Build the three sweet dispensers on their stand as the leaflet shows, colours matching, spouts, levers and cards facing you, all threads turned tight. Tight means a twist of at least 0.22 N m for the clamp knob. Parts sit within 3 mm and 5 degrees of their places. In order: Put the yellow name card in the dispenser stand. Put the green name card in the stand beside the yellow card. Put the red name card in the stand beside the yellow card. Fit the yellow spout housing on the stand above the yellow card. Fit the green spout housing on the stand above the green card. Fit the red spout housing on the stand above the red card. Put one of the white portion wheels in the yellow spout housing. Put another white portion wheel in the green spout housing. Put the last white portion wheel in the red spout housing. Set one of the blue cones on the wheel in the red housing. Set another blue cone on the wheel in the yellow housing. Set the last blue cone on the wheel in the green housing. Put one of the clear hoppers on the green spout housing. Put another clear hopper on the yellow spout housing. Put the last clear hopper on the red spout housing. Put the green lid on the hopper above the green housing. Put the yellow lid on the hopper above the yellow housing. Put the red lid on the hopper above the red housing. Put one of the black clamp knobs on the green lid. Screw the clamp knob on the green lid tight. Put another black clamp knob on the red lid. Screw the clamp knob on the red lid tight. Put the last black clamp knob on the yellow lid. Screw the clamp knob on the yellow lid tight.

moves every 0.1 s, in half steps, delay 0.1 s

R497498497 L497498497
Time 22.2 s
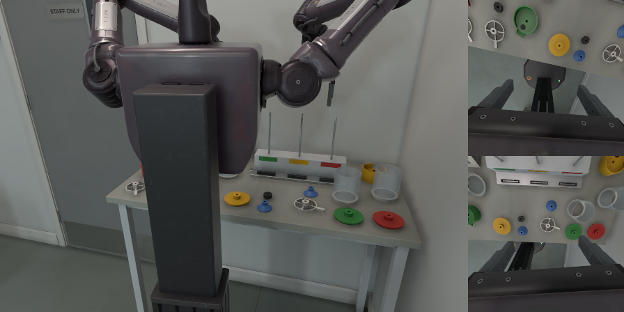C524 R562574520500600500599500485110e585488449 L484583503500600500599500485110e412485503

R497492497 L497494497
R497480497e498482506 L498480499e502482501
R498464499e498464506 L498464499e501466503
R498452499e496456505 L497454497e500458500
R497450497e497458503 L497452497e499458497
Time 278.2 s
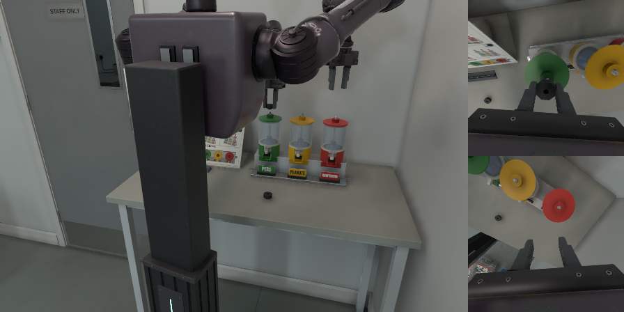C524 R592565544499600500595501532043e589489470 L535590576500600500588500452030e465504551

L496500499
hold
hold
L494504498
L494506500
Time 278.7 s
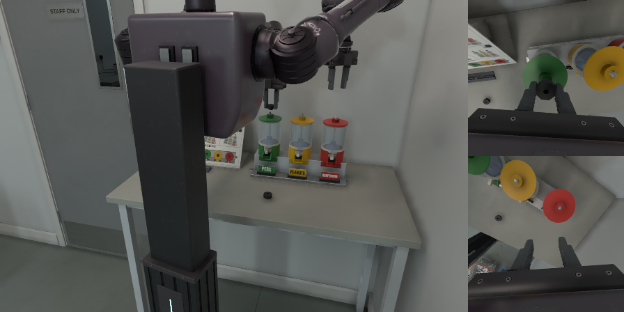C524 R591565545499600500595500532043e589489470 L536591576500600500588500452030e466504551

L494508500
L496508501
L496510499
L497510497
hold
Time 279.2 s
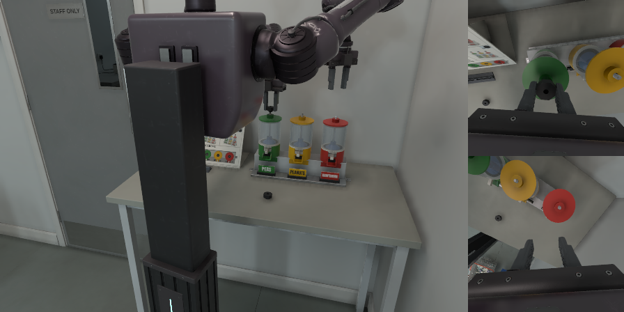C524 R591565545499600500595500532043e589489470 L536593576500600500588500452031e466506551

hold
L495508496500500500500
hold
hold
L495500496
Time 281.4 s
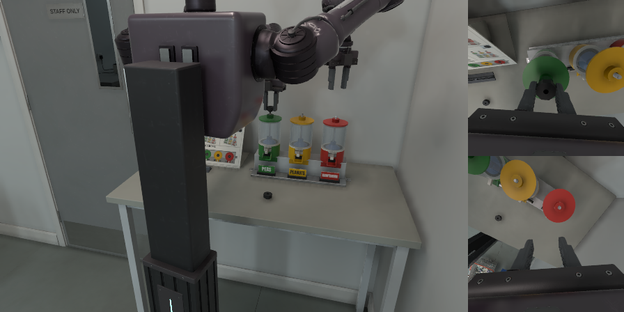C524 R591565545499600500595500532043e589489470 L535593576500600500588500452030e466506552

L494508498
L496504499500500500500
L496500499
hold
hold
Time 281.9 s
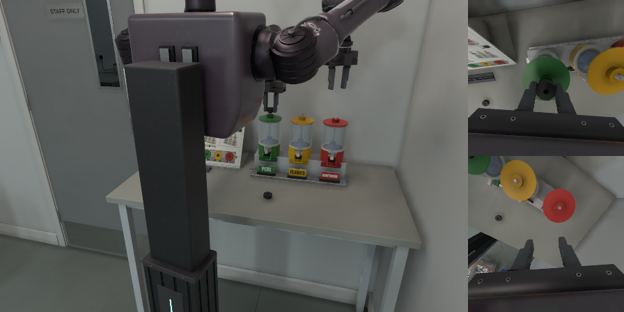C524 R591565545499600500595500532043e589489470 L535594576500600500588500452030e466506552

L494504498
L496508499
hold
hold
hold
L497500497500548500500e510486491
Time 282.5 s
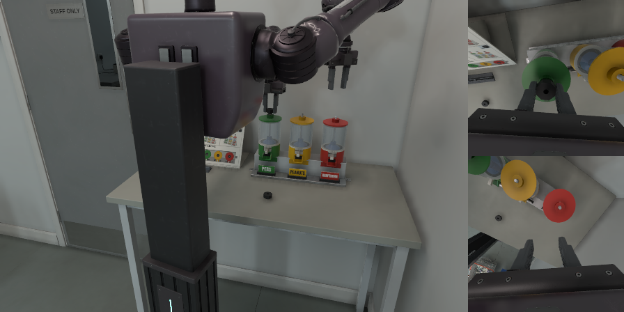C524 R591565544499600500595500532043e589489470 L535595576500600500588500452030e466507552

L497500497500596500500
L497500497500610500500
L497500497500610500500
L497500497500610500500e515476482
L497500497500612500500e513484485
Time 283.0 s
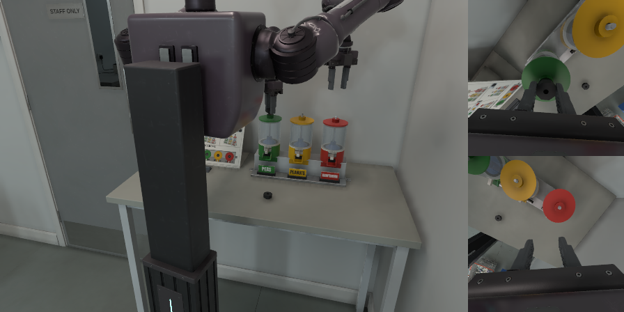C524 R591565545499600500595500532043e589489470 L535595576500600500529500404030e467501550

L497500497500612500500e508500494
L494500498500610500500e507506498
L494500498500610500500e507506498
L494500498500610500500e507506498
L494500498500610500500e509506497
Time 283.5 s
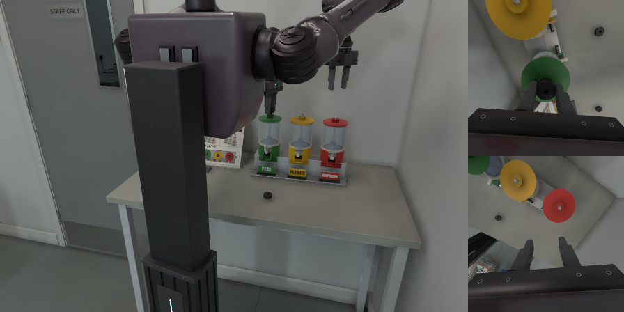C524 R591565545499600500595501532043e589489470 L535595576500600500430500429030e468498548

L496500499500612500500e509508497
L496500499500612500500e507508498
L496500499500610500500e507508498
L496500499500610500500e507508498
L496500499500610500500e507508498
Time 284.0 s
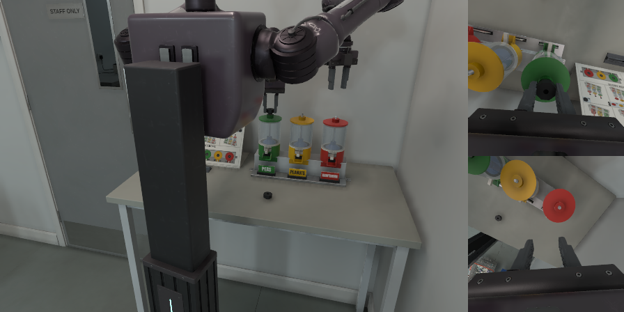C524 R591565544499600500595500532043e589489470 L535595576500600500404500528030e468498548

L496500499500612500500e507508498
L496500499500612500500e507506498
L496500499500610500500e508504496
L496500499500612500500e508504496
L496500499500612500500e509506497
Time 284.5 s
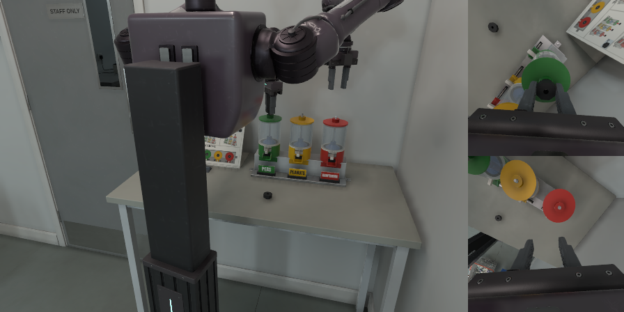C524 R591565545499600500595500532043e589489470 L535595576500600500478500597030e468498548

L496500499500610500500e509506497
L496500499500612500500e508504496
L496500499500612500500e507506498
L496500499500610500500
L496500499500610500500
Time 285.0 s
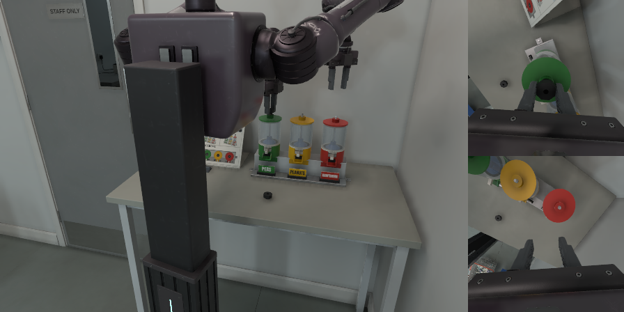C524 R591565544499600500595501532043e589489470 L535595576500600500575500566030e468498547

L496500499500610500500
L499500497500602500500
L497500497500564500500
L496500499500524500500
hold
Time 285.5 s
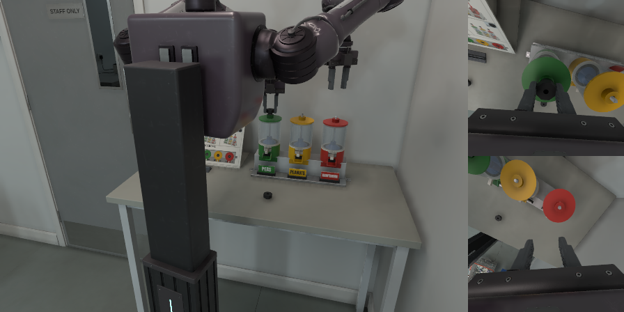C524 R591565544499600500595500532043e589489470 L535595576500600500598500481030e470492543

hold
L496500499500498500511
hold
hold
hold
hold
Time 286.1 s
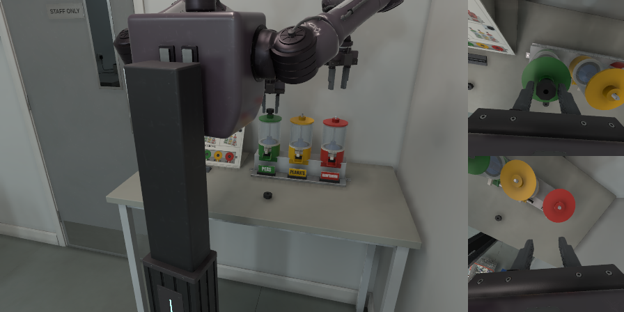C524 R591565545499600500595500532043e589489470 L535595576500600500598500479041e470492543

hold
L496496499500494500500
L496496499500458500500
L496498499500416500500
L496500499500396500500
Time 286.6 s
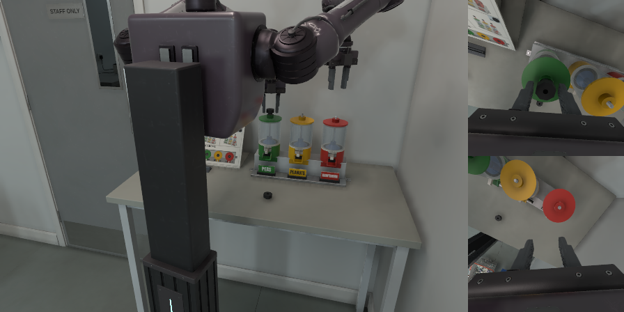C524 R591565544499600500595500532043e589489470 L535595576500600500600500502041e470493544

L496500499500392500500
L495500496500392500500
L495498496500392500500
L494498498500392500500
L494500498500392500500
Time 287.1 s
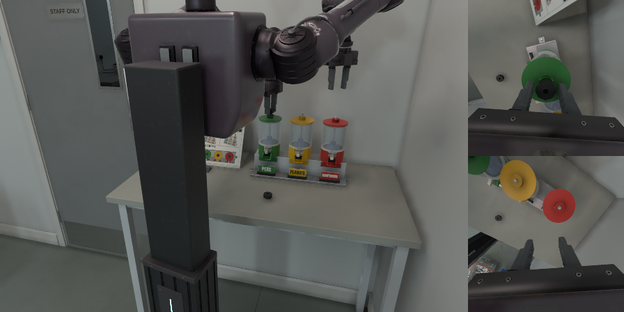C524 R591565545499600500595500532043e589489470 L535595576499600500548500588041e468500548

L497500497500392500500
L496500499500392500500
L494498498500392500500e506516502
L495498496500392500500e508500496
L497498497502392501500e508500494
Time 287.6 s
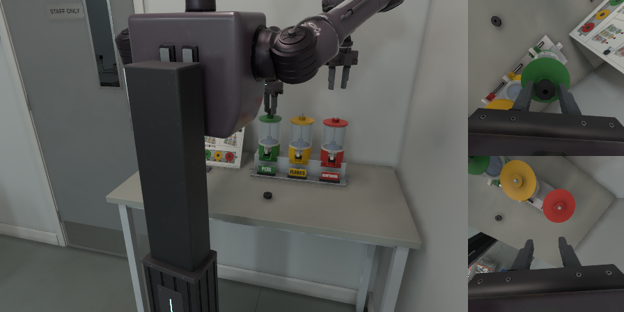C524 R591565545499600500595500532043e589489470 L535595576500600499448501586041e467506551

L495498496502392501500e508504496
L497498497500392500500e508504496
L496498499500390500500e508504496
L496500499500390500500e508504496
L497500497500392500500e504510499
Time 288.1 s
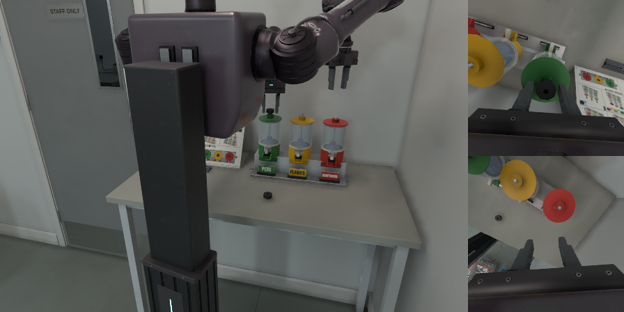C524 R591565545499600500595500532043e589489470 L535595576500600500400500498041e467506551

L497498497500392500500e503506499
L494498498500392500500e507506498
L494498498500392500500e508502496
L496500499500390500500e508504496
L496498499500392500500e510502495
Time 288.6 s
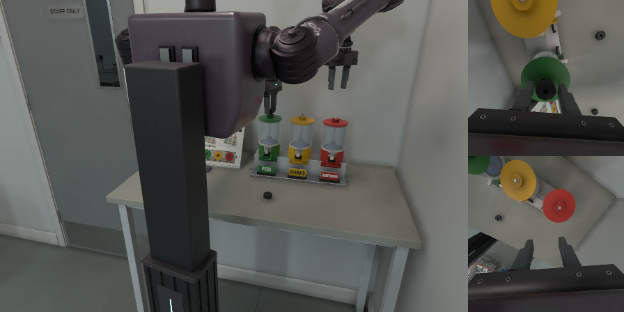C524 R591565545499600500595500532043e589489470 L535595576500600500452500412041e466506552

L497498497500392500500e509506497
L497498497500392500500e509506497
L494500498500390500500e509506497
L496500499500390500500e510504495
L496500499500392500500
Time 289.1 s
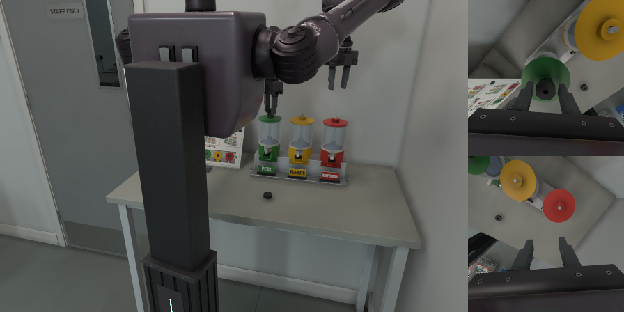C524 R591565545499600500595500532043e589489470 L535595576500600500552500415041e466506552

L496498499500392500500e506522502
L494500498500398500460
L496498499500434500460
L495498496500476500460
L495498496
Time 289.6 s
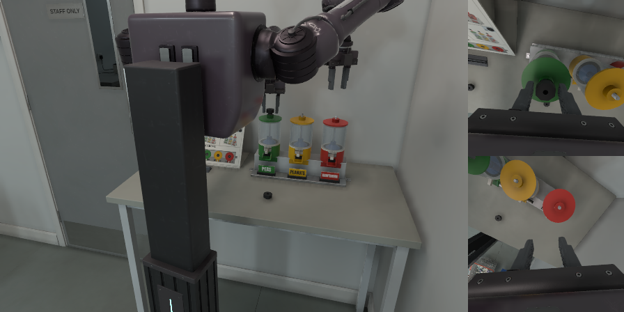C524 R591565545499600500595500532043e589489470 L535595576500600500598500479041e466510552

hold
L496498499501500498468
hold
hold
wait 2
L497498497500550500500
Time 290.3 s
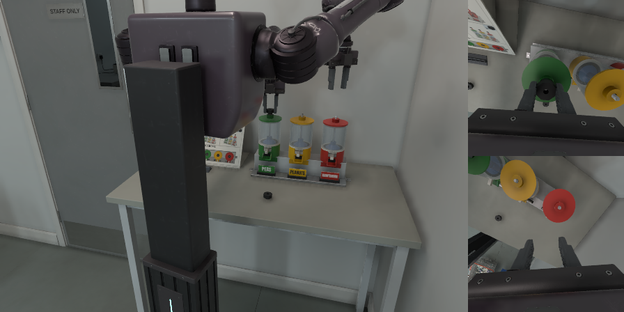C524 R591565545499600500595500532043e589489470 L535595576500600500598500480030e466510553

L497498497500600500500e510478489
L497498497500614500500
L497498497500616500500
L497498497498616499500e511476485
L497498497500616500500
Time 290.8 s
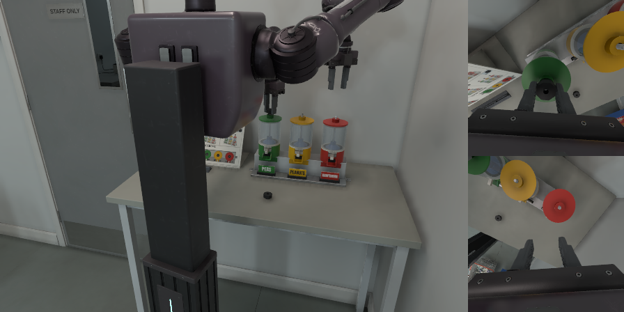C524 R591565545499600500595500532043e589489470 L535595576500600501552500414030e467505551

L497498497500616500500
L497498497500616500500
L497498497500616500500
L494498498500616500500e511494491
L494498498500616500500e507506498
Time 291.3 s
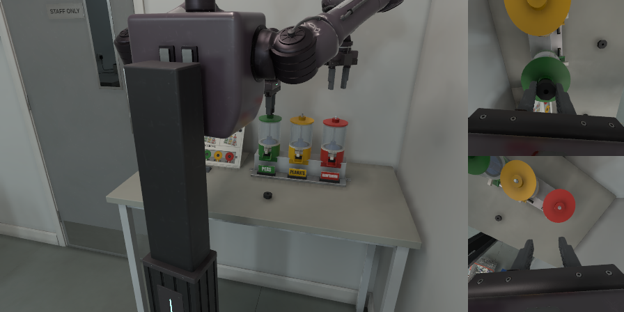C524 R591565545499600500595500532043e589489470 L535595576500600500446500416030e468497547

L494498498500616500500e511510499
L494498498500616500500e509508499
L496498499500616500500e511508497
L496498499500616500500e511510497
L496498499500616500500e511510497
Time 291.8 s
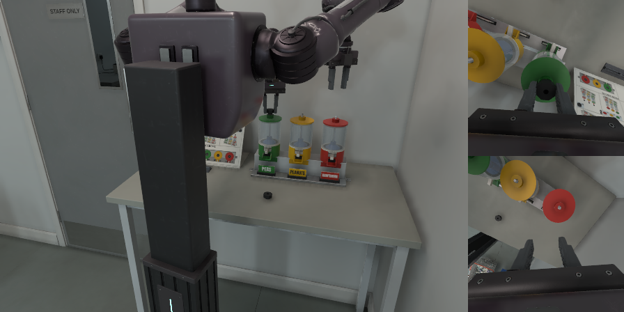C524 R591565545499600500595500532043e589489470 L535595576500600500401500512030e468497547

L496498499500616500500e509506497
L496498499500616500500e509508497
L496498499500616500500e511510497
L496498499500616500500e509508499
L496498499500616500500e509508499
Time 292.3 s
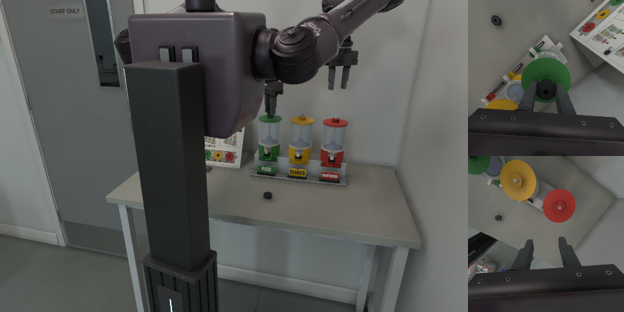C524 R591565545499600500595501532043e589489470 L535595576500600500467500594030e468498547

L496498499500616500500e509508497
L496498499500616500500e509508497
L496498499500616500500e507508498
L496498499500616500500
L498498499500616500500
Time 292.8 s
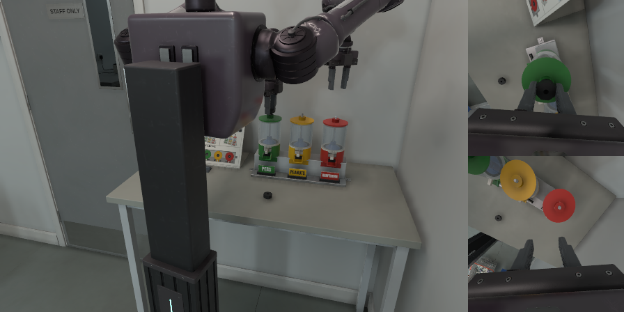C524 R591565545499600500595500532043e589489470 L535595576499600500571500571030e468498547

L498498499500616500500
L496498499500608500500
L496498499500566500500
L496498499500522500500
hold
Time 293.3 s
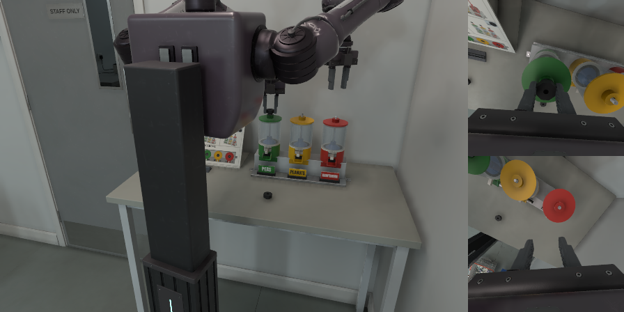C524 R591565544499600500595500532043e589489470 L535596576500600500599500483030e471492542

hold
L496498499500500500511
hold
hold
hold
L497500497500474500500
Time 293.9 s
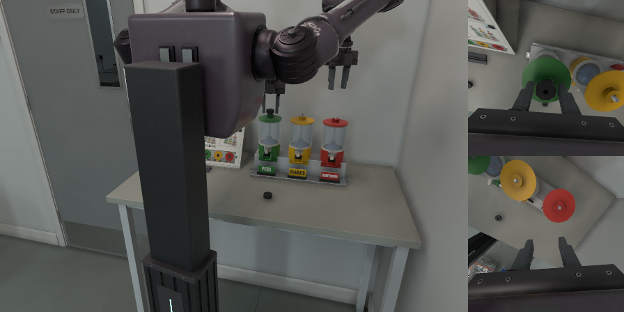C524 R591565545499600500595500532043e589489470 L535595576500600500598500482041e471492542

L497500497501430498500
L494498498500402500500
L494498500500394500500
L496500499500392500500
L496500499500392500500
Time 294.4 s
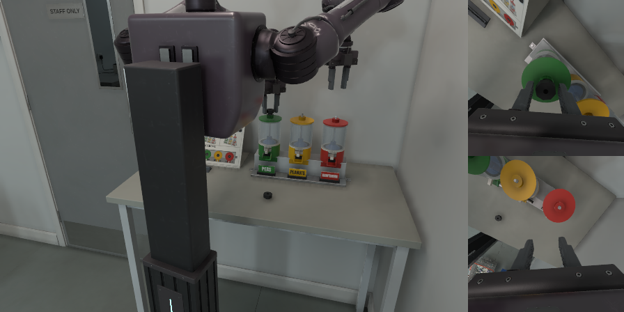C524 R591565545499600500595500532043e589489470 L535595576500600500589500546041e469496546

L496498499500392500500
L495498496500392500500
L495498496500392500500
L494500498500392500500
L494500498500392500500
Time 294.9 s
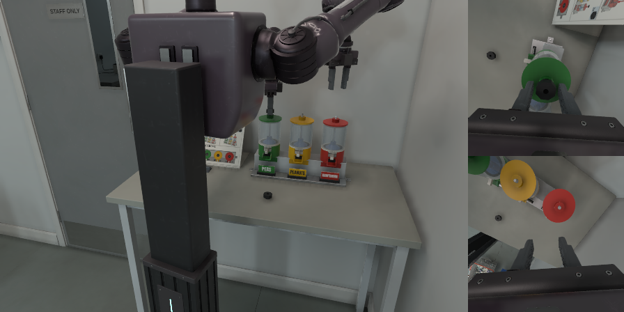C524 R591565545499600500595500532043e589489470 L535595576500600500504500600041e467504550

L496498499500390500500e506512500
L497498497500392500500e508502496
L497498495502392501500e508504496
L495500496500390500500e508502496
L494500498500392500500e508502496
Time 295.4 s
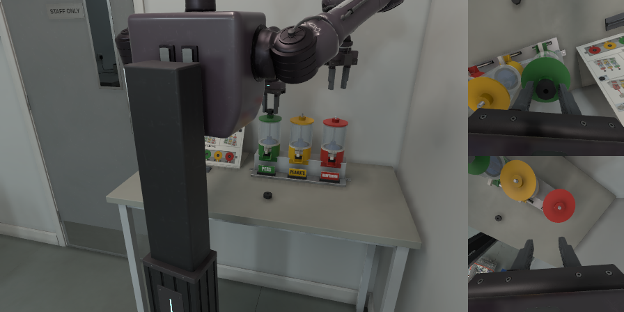C524 R591565545499600500595500532043e589489470 L535595576500600500416500554041e466506551

L494498498500392500500e507506498
L497498497500392500500e508504496
L496498499500392500500e510502495
L496498499500392500500
L497498497500390500500e507508498
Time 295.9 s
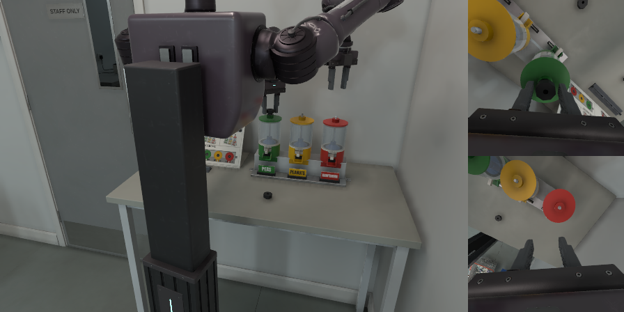C524 R591565545499600500595500532043e589489470 L535596576500600500411500454041e466506551

L494500498500390500500e510500495
L497498497500392500500e510502495
L496498499500392500500e509508497
L496498499500392500500e508504496
L496500499500392500500e508500494
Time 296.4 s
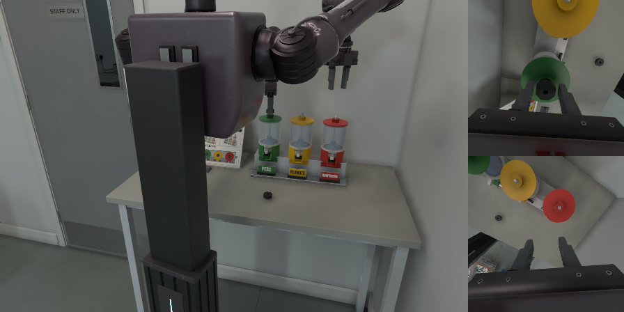C524 R591565545499600500595500532043e589489470 L535595576500600500496500400041e466506552

L497500497500392500500e510502495
L496498499500390500500e507508498
L496498499500390500500
L494500498500392500500
L494500498500416500460
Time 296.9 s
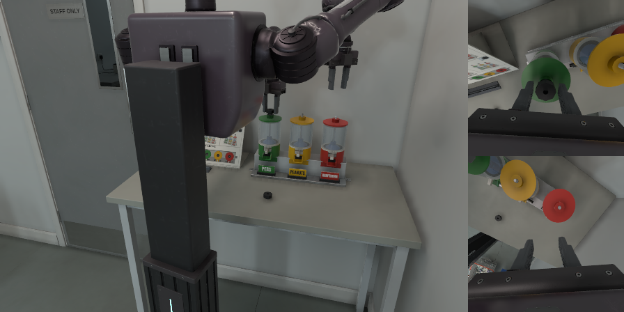C524 R591565544499600500595500532043e589489470 L536595576500600500584500447041e466508552

L494498498500460500460
L495498496500492500460
L495500496500500500465
hold
hold
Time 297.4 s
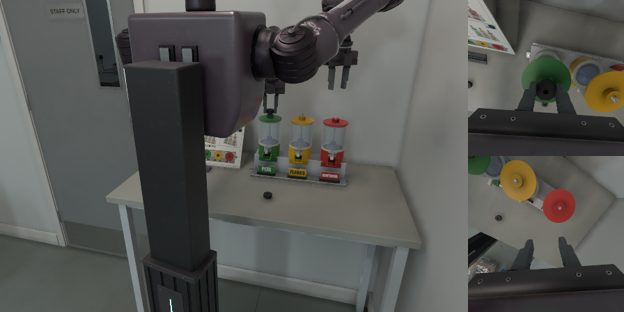C524 R591565545499600500595500532043e589489470 L535595576500600500598500482031e466511553

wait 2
L497500497500550500500e507488492
L497500497500600500500
L497500497500616500500
L497500497500616500500e508478488
L495500496500616500500
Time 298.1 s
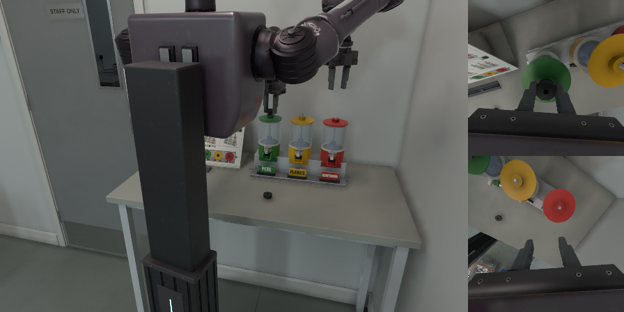C524 R591565544499600500595500532043e589489470 L535595576500600501571500430030e467507551

L495500496500616500500e511474485
L495500496500616500500
L495500496500616500500
L494500498500616500500
L494500498500616500500e511498491
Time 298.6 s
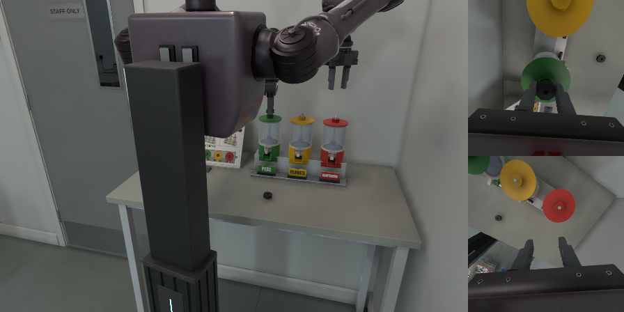C524 R591565544499600500595500532043e589489470 L535596576500600500468500405030e468498548

L494500498500616500500e509508497
L494500498500616500500e509508499
L494500498500616500500e509508499
L494500500500616500500e511508497
L496500501500616500500e511510497
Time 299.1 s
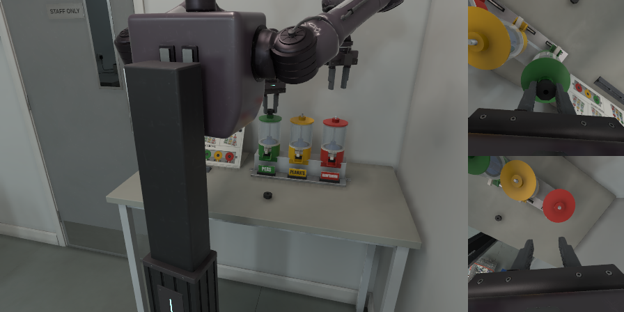C524 R591565545499600500595500532043e589489470 L535596576500600500401500488030e468497547

L496500501500616500500e511512499
L496500501500616500500e511510497
L496500501500616500500e511510497
L496500501500616500500e509508497
L498500499500616500500e511510497
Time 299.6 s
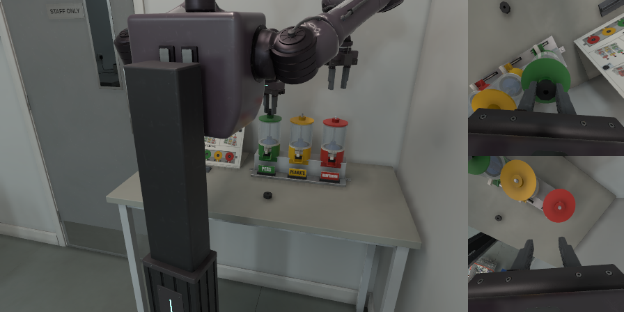C524 R591565544499600500595500532043e589489470 L535596576500600499446500584030e468497547

L498500499500616500500e509510499
L498500499500616500500e507508498
L498500499500616500500e508506496
L498500499500616500500e507508498
L499500497500618500500
